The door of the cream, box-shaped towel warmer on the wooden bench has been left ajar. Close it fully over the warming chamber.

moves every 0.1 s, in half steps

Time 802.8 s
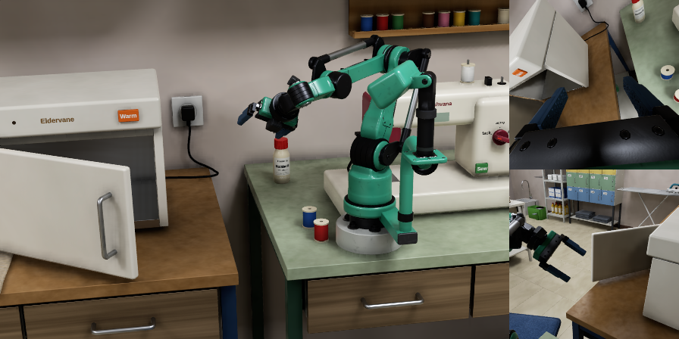C518 R499620670457554572588542521076

R500500500500500500460
R495502497496498500460
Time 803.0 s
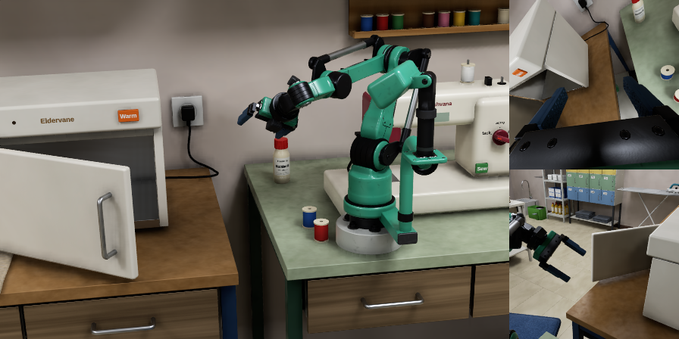C518 R499620670457554572588542521076

R489504491489496496460
R480506483481494493500
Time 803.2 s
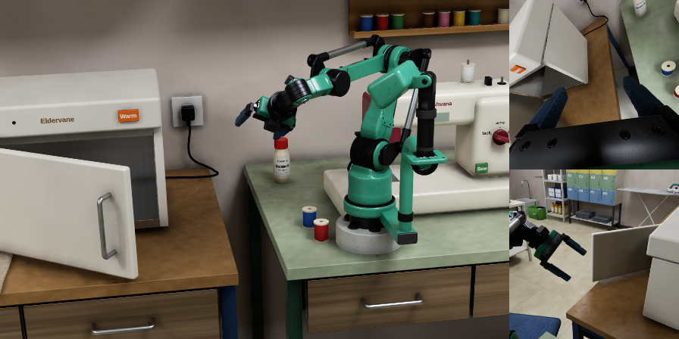C518 R498620669457557569589542521076

R471508478473492491500
R466510475469490489460
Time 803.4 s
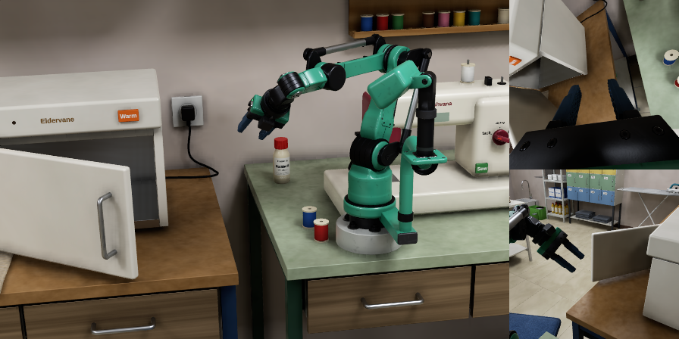C518 R494621666457568560590540519036

R465510473468488488463
R464510470465488489500
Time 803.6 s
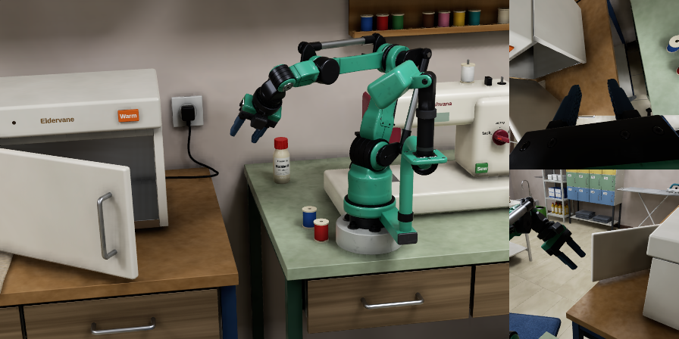C518 R490622663458577549591539518036

R463508469467488490500
R459508467467488490500
